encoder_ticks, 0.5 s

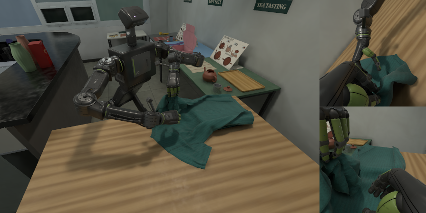R joints 81 54 -98 94 144 -43 -35, 453 -108 902, -36 50 -78, 62 76 20, 30, tips 15 24 124, 20 69 125, 4 69 125, -13 70 121, -28 72 109. L joints 78 27 -68 124 66 -80 38, 375 -26 984, 1 1 -100, -58 82 0, 0, tips 15 -37 125, 21 -52 126, 2 -51 126, -12 -47 122, -28 -49 110. Torso joints 380. Base. Camera 841 -605 1488, -54 56 -63, 73 68 -3
2968,2658,937,3114,3686,1564,1648,30,15,24,124,20,69,125,4,69,125,-13,70,121,-28,72,109,2934,2353,1269,3455,2800,1134,2478,0,15,-37,125,21,-52,126,2,-51,126,-12,-47,122,-28,-49,110,380,0,0,2048

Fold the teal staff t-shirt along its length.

3000,2677,906,3165,3659,1608,1734,30,15,25,124,20,68,125,5,69,125,-13,70,121,-27,72,109,2934,2353,1269,3455,2800,1134,2478,0,19,-75,107,19,-30,116,5,-41,120,-12,-47,122,-28,-49,110,380,0,0,2048
